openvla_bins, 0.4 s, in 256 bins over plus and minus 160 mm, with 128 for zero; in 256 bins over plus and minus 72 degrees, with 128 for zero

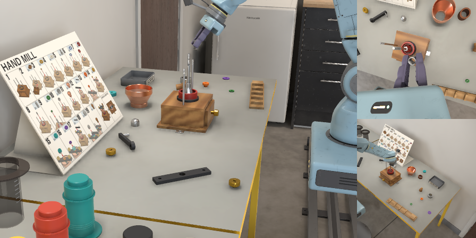R 53 -235 1540, -59 79 17, -20 -35 91, 14. Base. Camera 1312, 2 -94 -35

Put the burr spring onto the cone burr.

125 130 97 128 122 125 0 128 128 128
